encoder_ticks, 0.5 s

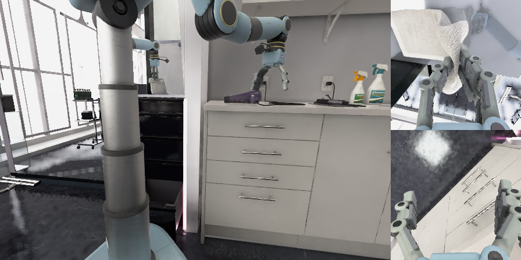R joints 27 0 77 0 -109 0, 498 -241 984, -9 0 -100, 0 100 0, 104. L joints 12 56 79 47 -86 126, 430 635 1065, 13 15 -98, -70 -69 -20, 8. Torso joints 657. Camera -159 -633 968, 59 78 -20, 80 -60 2
2355,2049,2922,2051,811,2049,104,2183,2684,2946,2585,1066,3477,8,657

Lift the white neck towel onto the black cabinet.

2355,2049,2922,2050,811,2049,104,2117,2641,2943,2612,1059,3482,5,657
